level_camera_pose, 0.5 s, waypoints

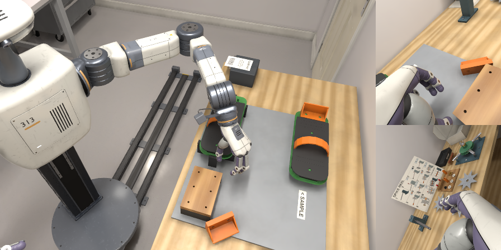R -305 552 114, 97 20 14, 7 29 -95, 96, tips 15 -12 123, 21 106 124, 4 106 125, -13 107 122, -28 104 102. L 117 759 485, -18 97 -14, -69 -3 72, 46, tips 15 -16 124, 24 -76 125, 6 -77 125, -10 -40 66, -21 -40 60. Base. Camera 880, -1 76 65, 100 1 0
R424638278597520514507529405096t500500500i500500500m500500500r500500500l500500500 L529690371482597486431497572046t500500500i500500500m500500500r500500500l500500500 B500500500

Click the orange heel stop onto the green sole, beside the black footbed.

L527701336466593485460500592045t500499500i500499500r500500501
